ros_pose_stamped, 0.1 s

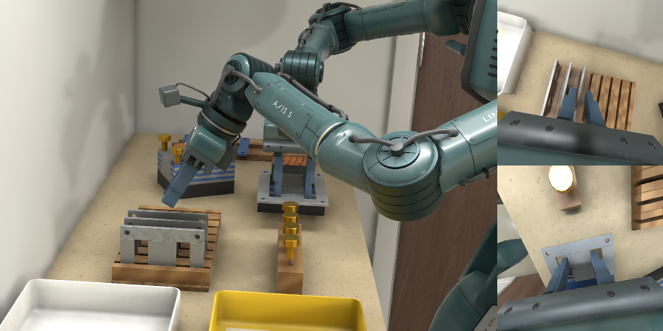R 366 -178 65, 0 0 -100, 98 -18 0, 40. L 579 -26 116, 49 -9 -87, -17 -99 0, 17. Base. Camera 646 1118 553, -15 -94 -32, -99 14 5
right_pose: {position: {x: 0.3657, y: -0.1776, z: 0.0651}, orientation: {x: -0.767, y: -0.642, z: -0.002, w: 0.001}}
right_gripper: {position: 0.0397}
left_pose: {position: {x: 0.5792, y: -0.0263, z: 0.1160}, orientation: {x: 0.963, y: -0.082, z: 0.256, w: 0.024}}
left_gripper: {position: 0.0169}
base: {forward: 0.0000, left: 0.0000, turn_left: 0.000}

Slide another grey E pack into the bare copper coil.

right_pose: {position: {x: 0.3633, y: -0.1881, z: 0.0631}, orientation: {x: -0.767, y: -0.642, z: -0.002, w: 0.001}}
right_gripper: {position: 0.0274}
left_pose: {position: {x: 0.5788, y: -0.0262, z: 0.1161}, orientation: {x: 0.963, y: -0.082, z: 0.256, w: 0.024}}
base: {forward: 0.0001, left: 0.0000, turn_left: 0.000}
